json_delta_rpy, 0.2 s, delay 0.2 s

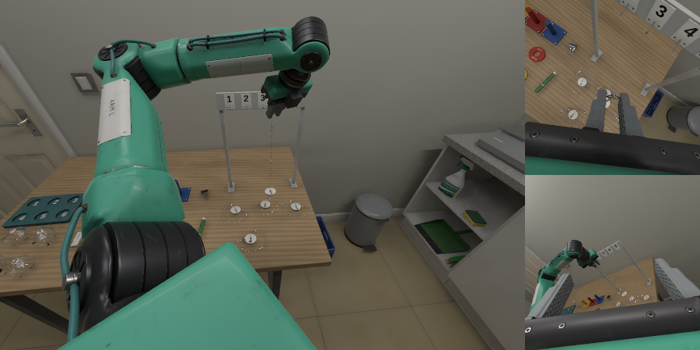R 546 -100 629, 29 96 -7, 85 -29 -44, 110. L 485 492 444, 8 55 -83, 99 -13 1, 17. Camera 108 68 681, 48 61 -63, 78 -62 0

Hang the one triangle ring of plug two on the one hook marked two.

{"right": {"position": {"x": -0.3, "y": 0.3, "z": 0.1}}, "left": {"position": {"x": -2.4, "y": 29.4, "z": 0.4}, "rotation": {"roll": 0.5, "pitch": 0.0, "yaw": -6.1}, "grip": 0.13}}
